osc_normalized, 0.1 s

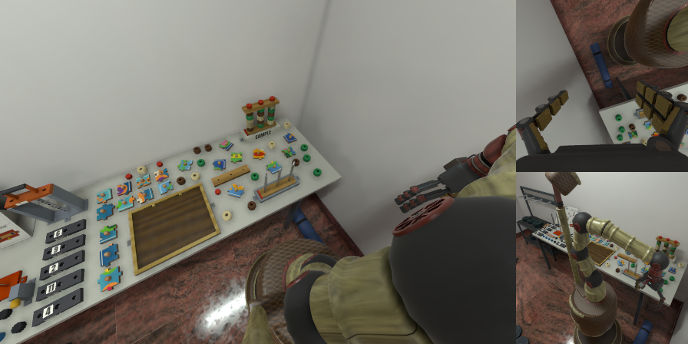R 175 -346 348, 0 0 -100, 0 100 0, 132. Base. Head -9 56. Camera 42 178 835, 55 -9 -83, -16 -99 0

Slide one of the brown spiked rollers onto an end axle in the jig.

[-0.004, 0.009, 0.003, 0.000, 0.000, 0.000, -1.00, 0.008, -0.014, 0.000, 0.000, 0.000]
